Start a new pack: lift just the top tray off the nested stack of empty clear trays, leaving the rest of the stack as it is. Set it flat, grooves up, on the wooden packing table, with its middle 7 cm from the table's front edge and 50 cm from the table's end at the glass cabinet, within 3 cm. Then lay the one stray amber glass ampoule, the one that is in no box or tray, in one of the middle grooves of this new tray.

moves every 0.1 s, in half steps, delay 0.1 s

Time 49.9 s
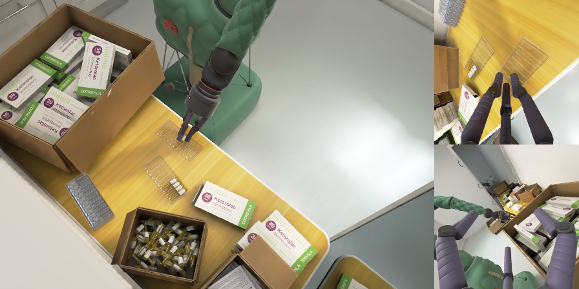C563 R420644434559507420420503441102e426581533 L495713361459577452459532585017e554597431

L562414506
L569420505
L568430507
L559442506
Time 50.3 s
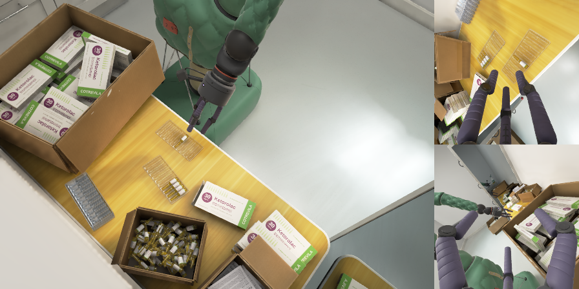C563 R420644434559507420420503441102e426581533 L504699362459577451459532585046e560585435

L545454504
L528472503
hold
hold
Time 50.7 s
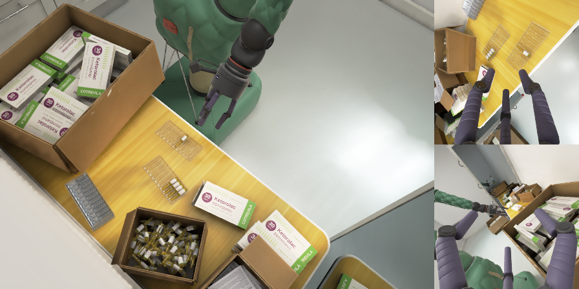C563 R420644434559507420419503441102e426581533 L511693362459577452459532585050e564576437

L504496502
hold
hold
hold
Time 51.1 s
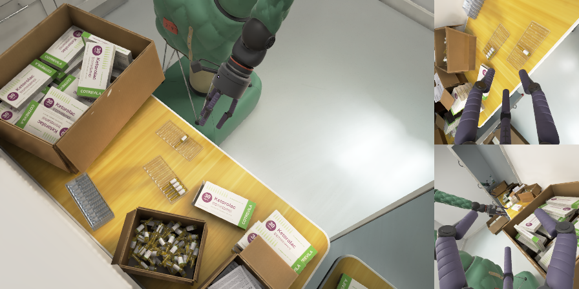C563 R420644434559507420419503441102e426581533 L511693362459578452459532585050e564576437

hold
hold
hold
hold
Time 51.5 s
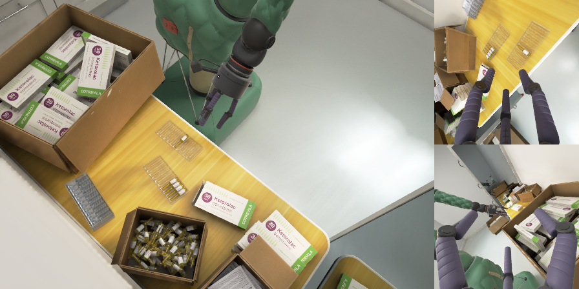C563 R420644434559507420419503441102e426581533 L511693362459578452459532585050e564576437

done
